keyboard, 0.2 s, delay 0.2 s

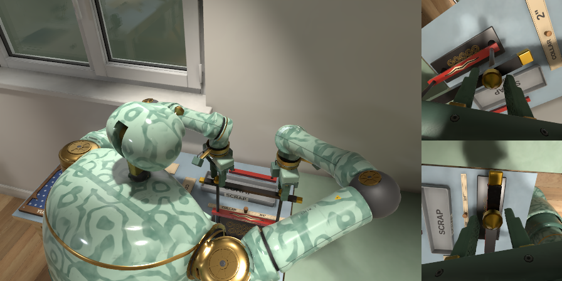R 214 768 680, 1 100 -1, 2 -1 -100, 38. L 13 768 737, 0 100 0, -52 0 86, 37. Base. Camera 1032, -1 64 77, 100 1 0

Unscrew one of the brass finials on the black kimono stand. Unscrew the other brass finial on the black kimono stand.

R> f1 x38 L> x37
